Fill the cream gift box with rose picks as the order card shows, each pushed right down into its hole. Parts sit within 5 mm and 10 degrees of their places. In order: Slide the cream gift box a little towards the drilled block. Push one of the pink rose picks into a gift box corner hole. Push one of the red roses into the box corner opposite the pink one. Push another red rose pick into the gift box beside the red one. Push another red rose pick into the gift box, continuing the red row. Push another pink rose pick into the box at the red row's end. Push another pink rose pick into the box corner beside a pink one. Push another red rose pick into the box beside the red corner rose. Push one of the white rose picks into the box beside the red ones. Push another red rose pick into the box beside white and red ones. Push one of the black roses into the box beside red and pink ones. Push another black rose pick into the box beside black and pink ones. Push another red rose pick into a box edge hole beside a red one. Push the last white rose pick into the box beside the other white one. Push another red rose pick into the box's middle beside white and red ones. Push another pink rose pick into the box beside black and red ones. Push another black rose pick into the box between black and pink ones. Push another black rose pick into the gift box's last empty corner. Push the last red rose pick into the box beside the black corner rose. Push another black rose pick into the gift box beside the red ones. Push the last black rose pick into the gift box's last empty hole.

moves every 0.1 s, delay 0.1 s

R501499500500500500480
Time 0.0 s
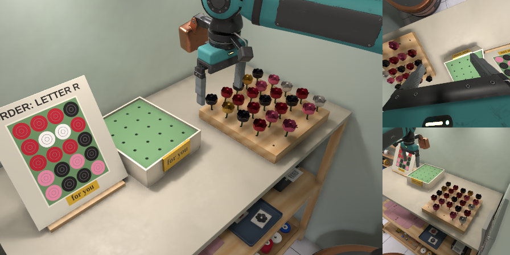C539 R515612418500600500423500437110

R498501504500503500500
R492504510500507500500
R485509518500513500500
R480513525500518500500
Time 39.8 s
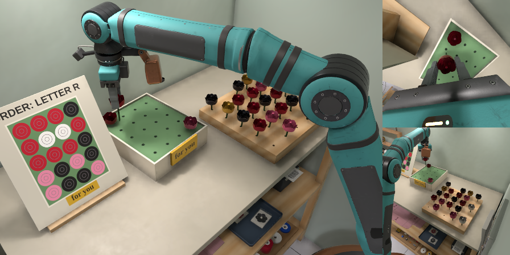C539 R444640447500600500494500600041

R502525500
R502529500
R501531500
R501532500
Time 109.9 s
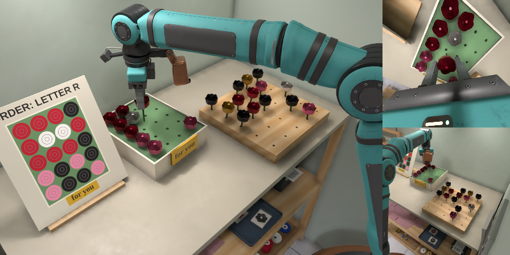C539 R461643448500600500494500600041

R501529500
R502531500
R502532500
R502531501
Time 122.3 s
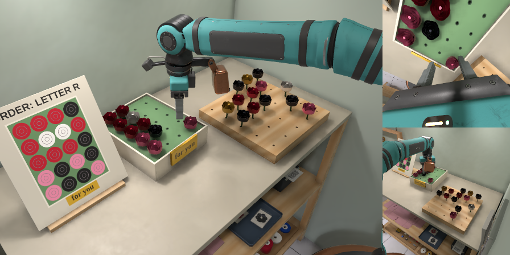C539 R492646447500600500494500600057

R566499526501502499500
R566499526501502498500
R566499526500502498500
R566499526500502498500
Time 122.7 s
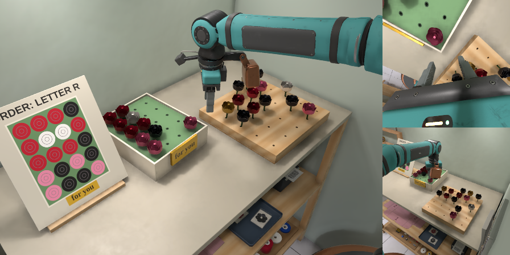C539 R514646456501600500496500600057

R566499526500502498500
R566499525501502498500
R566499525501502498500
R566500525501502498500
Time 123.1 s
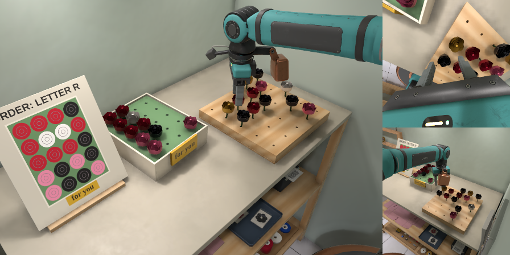C539 R536646464503600500498500600057

R566499526500502498500
R565500526500502498500
R565499526
R565500525501501498500
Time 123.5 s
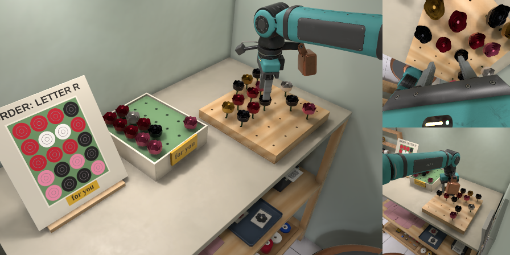C539 R558647473504600499501501600057

R562505524501501499500
R556511522
R540518516
R524521509
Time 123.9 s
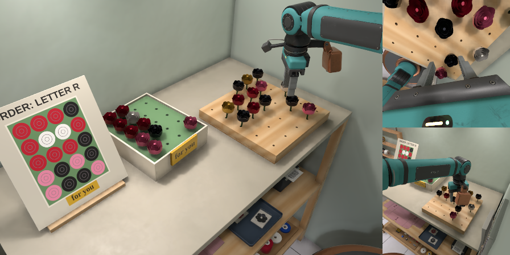C539 R579649481504600500502500600057

R510516504
hold
hold
hold
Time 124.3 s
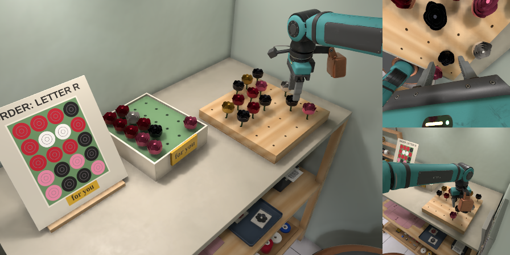C539 R583654482505600500502500600057

hold
hold
R500499499
R499499498
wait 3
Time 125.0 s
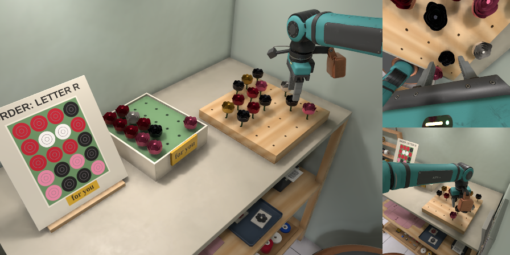C539 R582654482505600500502500600057

hold
R501504500
R501509500500500501500
R501516500
R501519499
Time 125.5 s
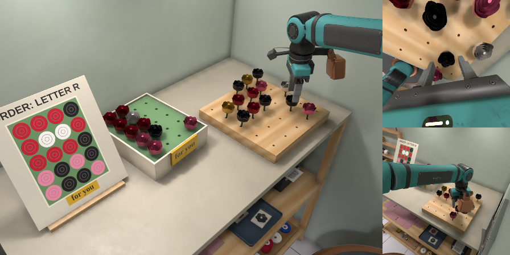C539 R583656482505600500502500600057

R501517499
R500511499
R500504499
hold
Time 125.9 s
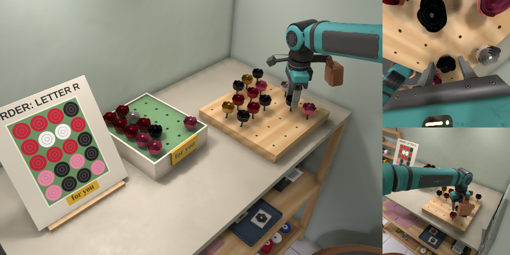C539 R583662482504600500502500600057

hold
R500499499500500500481
hold
hold
hold
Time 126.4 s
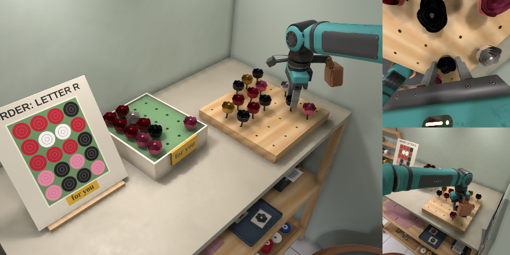C539 R583662482504600500502500600041

hold
R501499499500500500496
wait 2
R500499499
R500497499
R500489499
R500478499
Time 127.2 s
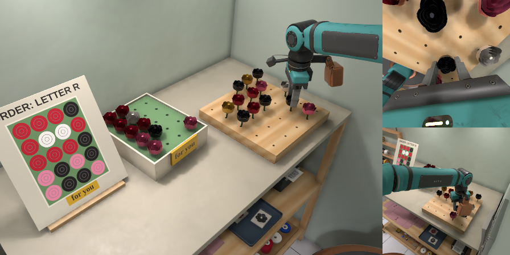C539 R583661482504600500502500600041

R500460498
R497445497
R489437493
R479439488
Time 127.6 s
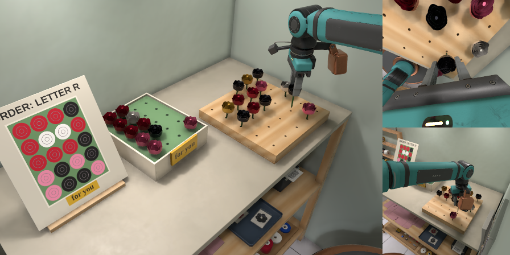C539 R582646482504600500502500600041

R464451481
R451466474500499501500
R442481469
R438492466500498502500
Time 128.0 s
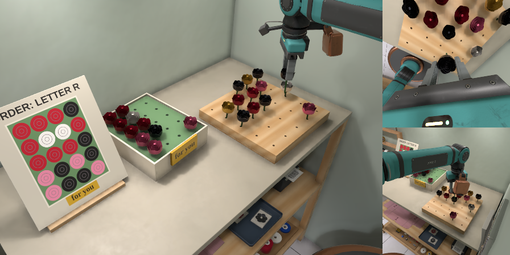C539 R567632475504600500501500600041

R437497466500498502500
R436499466499498502500
R436499466499498502500
R436500466499498502500
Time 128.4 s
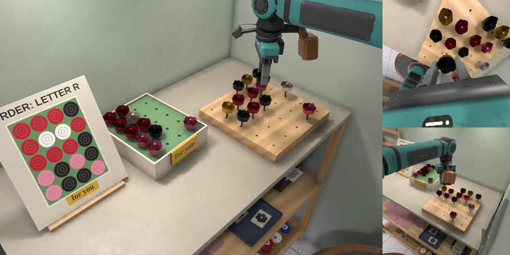C539 R546631464503600500499500600041

R436500465500498502500
R436499465500498502500
R436500465500498501500
R436499466499498501500
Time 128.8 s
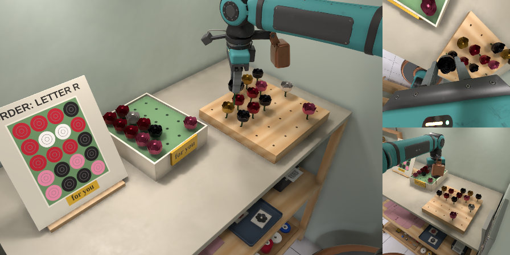C539 R524631453502600501497499600041

R436500466499498502500
R436500466499498502500
R437500466
R437500466500498501500
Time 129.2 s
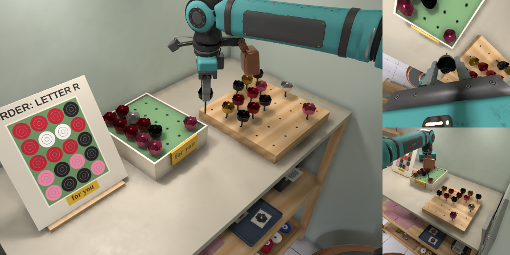C539 R505631443501600500495500600041

R440506468
R446512471
R461518479
R476521487
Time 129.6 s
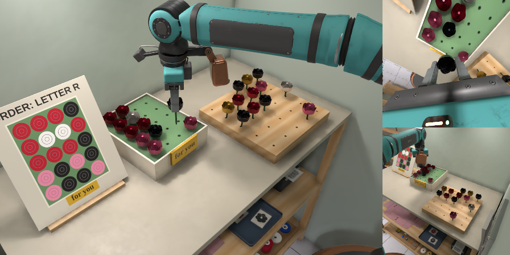C539 R483634433501600501494499600041

R491516494
hold
hold
hold
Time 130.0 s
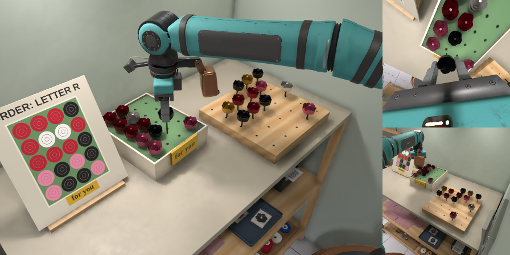C539 R480639431500600500494500600041

hold
hold
hold
R502498501
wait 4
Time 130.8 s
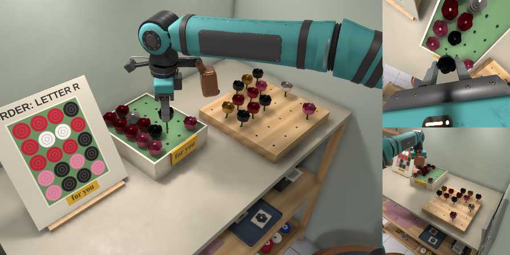C539 R480639431500600500494500600041

R502506500
R502514499
R502522499
R501526499
R501529500
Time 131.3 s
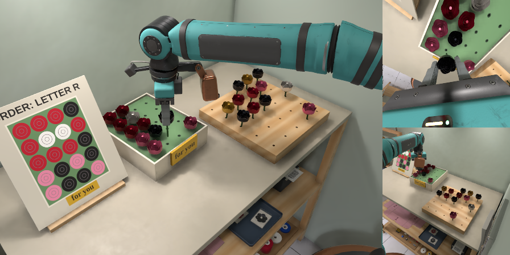C539 R480644431500600500494500600041

R502532500
R502532501
R502531501
R502525501
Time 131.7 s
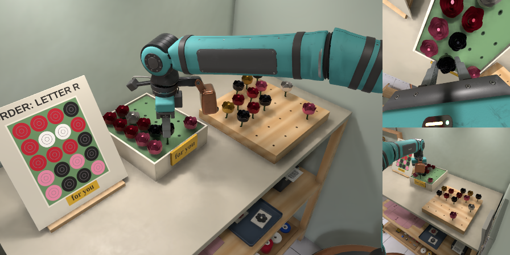C539 R480654431500600500494500600041

R502519500
R502510500
hold
hold
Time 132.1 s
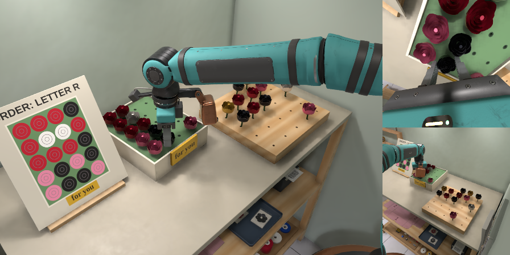C539 R481661431500600500494500600041

R501501500500500500515
hold
hold
hold
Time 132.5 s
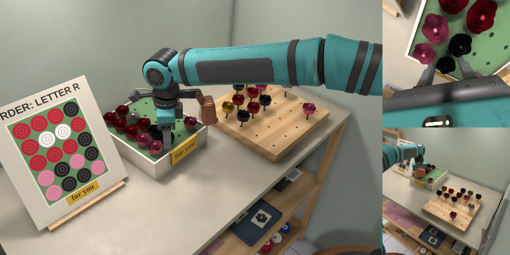C539 R481662432500600500494500600056

hold
hold
R501490500
R502480501
R504468502
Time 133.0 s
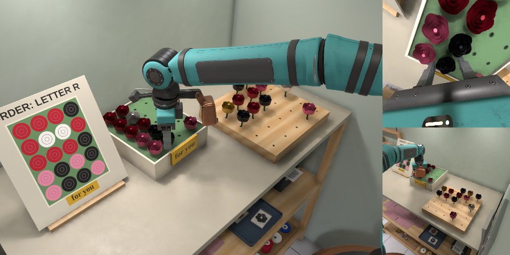C539 R481661431500600500494500600056

R509462505
R522465513
R537472521
R549483529500501500500
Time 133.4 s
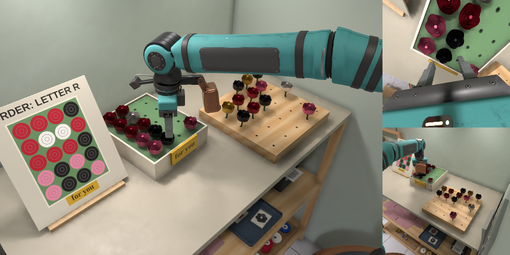C539 R485649434500600500494500600056

R555491533500502499500
R558497534500503498500
R558499535500503498500
R559499535500503498500
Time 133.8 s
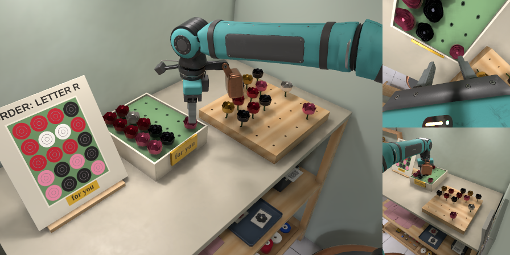C539 R503646445501600500496500600056

R558499535501503498500
R558500535501503498500
R558500535501503498500
R559500535
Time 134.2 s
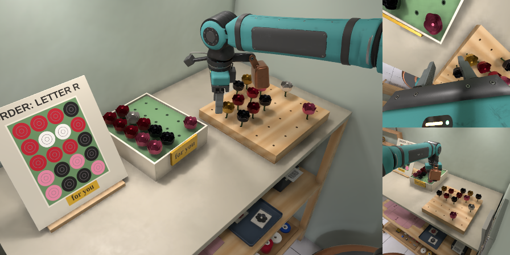C539 R520646455503600500499500600056

R558501534500502498500
R554506532
R548512529
R534518521501501499500
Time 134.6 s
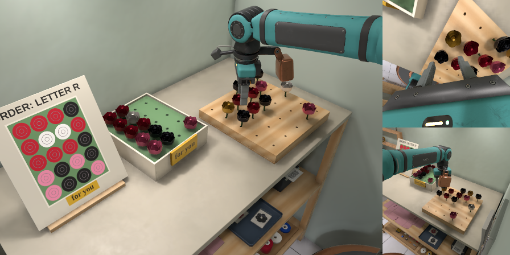C539 R542648467504600499501501600056

R521521512
R509515504
R503508501
hold
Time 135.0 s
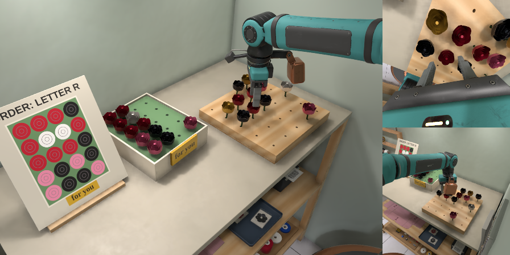C539 R549654472505600500502500600056

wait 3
R500499499
hold
hold
R500504499
R501509499
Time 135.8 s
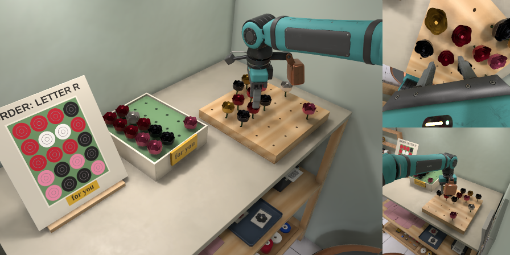C539 R549654472505600500502500600056

R501516499
R501519500
R501517499
R500511499
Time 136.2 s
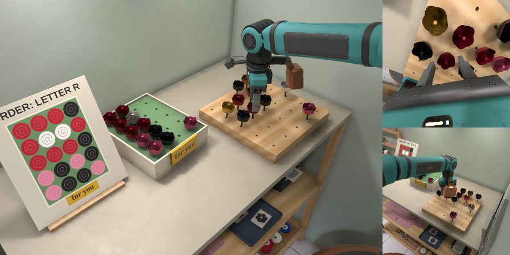C539 R549660472505600500502500600056

hold
hold
hold
R501499500500500500482
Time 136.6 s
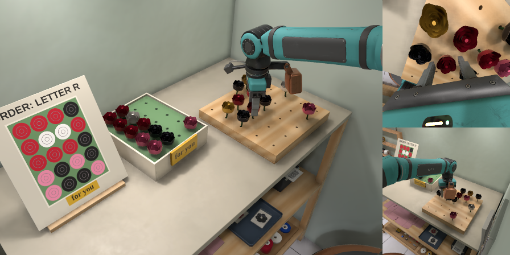C539 R548662472505600500502500600056

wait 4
R501499499500500500496
hold
hold
hold
R500490499
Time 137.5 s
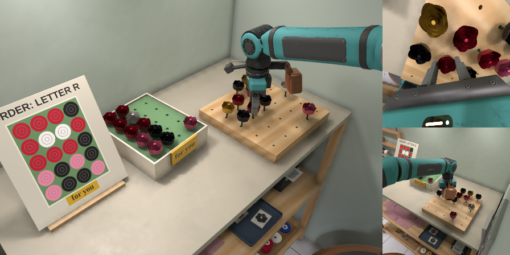C539 R549662472505600500502500600041

R500479499
R500461499
R498447500
R490439500
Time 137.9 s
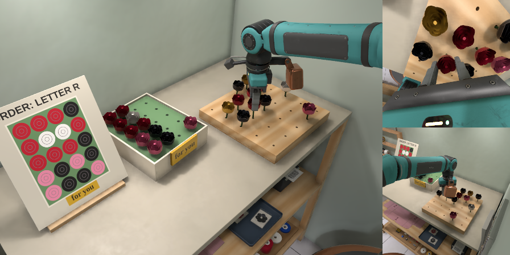C539 R549656472505600500502500600041

R479439500
R463450499500499500500
R449463499500498501500
R439479499
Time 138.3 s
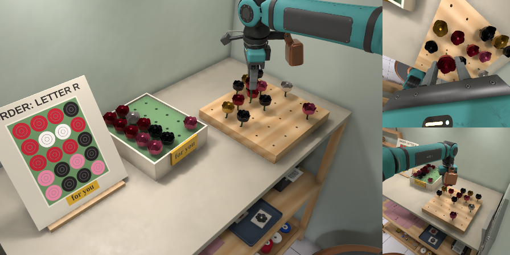C539 R543637472505600500502500600041

R433490500500498502500
R431497500500498502500
R431499500500498502500
R431499499500498502500
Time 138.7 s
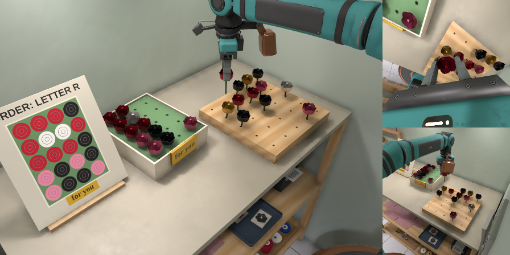C539 R518631473504600500499500600041

R431499499500498502500
R431499499500498502500
R432499500500498502500
R432499500500498502500
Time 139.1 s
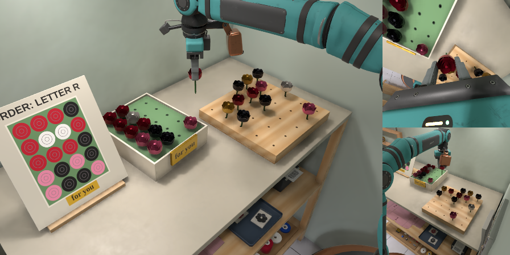C539 R494631473503600500497500600041

R432498500500498502500
R432499500499498502500
R433500500
R437505500
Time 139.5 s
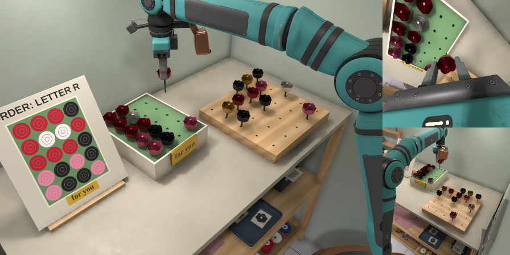C539 R471631473501600500495500600041

R444511500500499501500
R460517500
R477520500
R491514499
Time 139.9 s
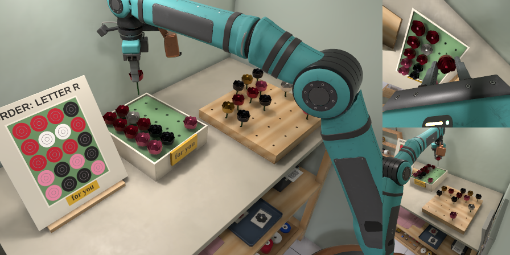C539 R452636474501600500494500600041

hold
R501501500
hold
hold
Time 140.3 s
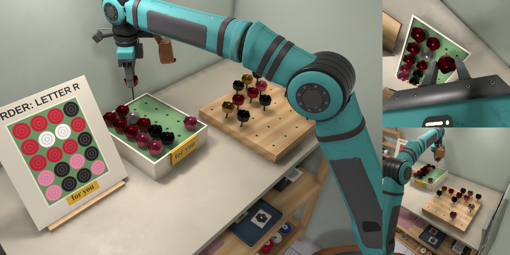C539 R451639474500600500494500600041

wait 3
R502498500
hold
hold
R502505500
R502513500
R502521500
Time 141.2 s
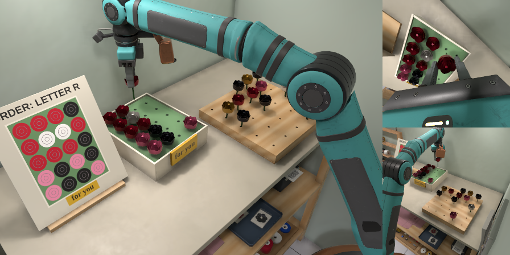C539 R451639474500600500494500600041

R501525499
R501529499
R502531499
R502532500
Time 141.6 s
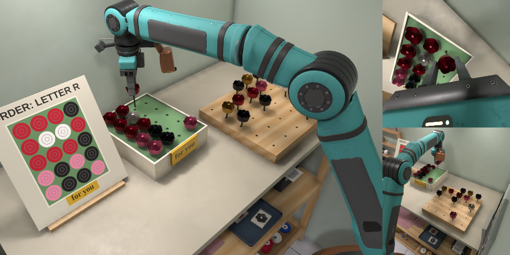C539 R451649474500600500494500600041

R503531500
R502525500
R502518500
R502510500
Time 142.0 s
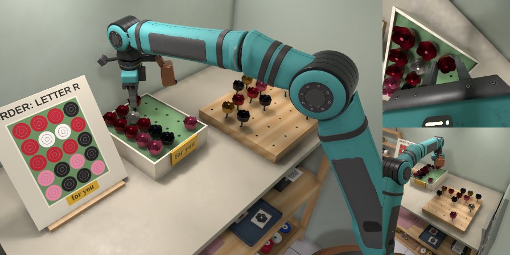C539 R451659474500600500494500600041

hold
hold
hold
R501500500500500500515
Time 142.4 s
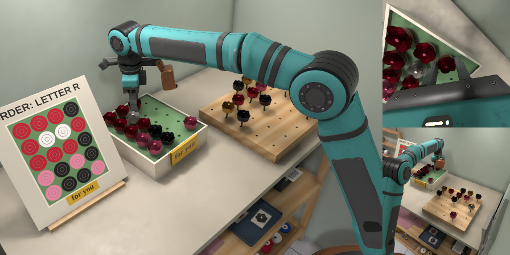C539 R451661474500600500494500600041

hold
hold
hold
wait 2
R502489500
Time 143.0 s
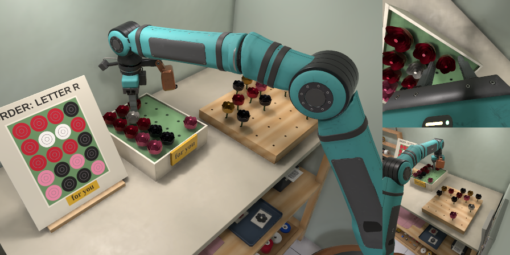C539 R451661474500600500494500600056

R502479500
R507466501
R514460503
R531464508
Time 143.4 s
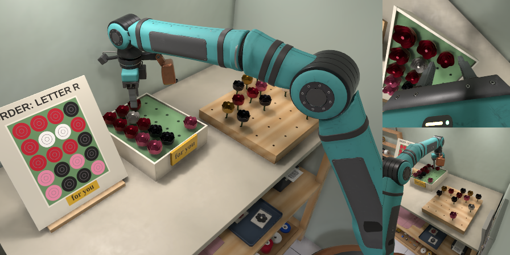C539 R452655474500600500494500600056

R548473512
R562484515
R568492517500501499500
R570497517
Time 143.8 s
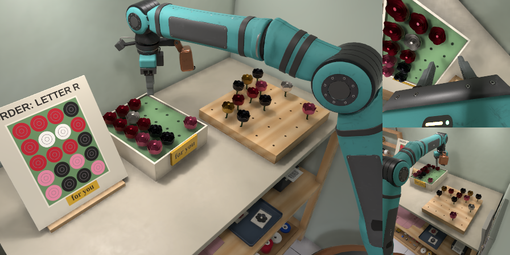C539 R468646478500600500494500600056

R570499517500502499500
R571499517500502499500
R571499517
R570499518500502498500
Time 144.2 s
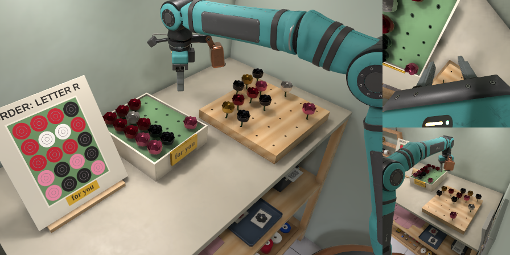C539 R495646484501600500496500600056

R570499517
R570499517501502498500
R571499517
R570499517501502498500
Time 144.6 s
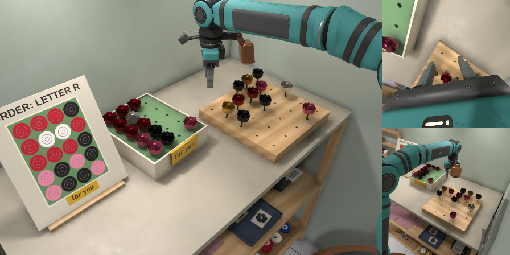C539 R515646489502600500497500600056

R570499517
R570499517500502498500
R570499517500502498500
R570499517
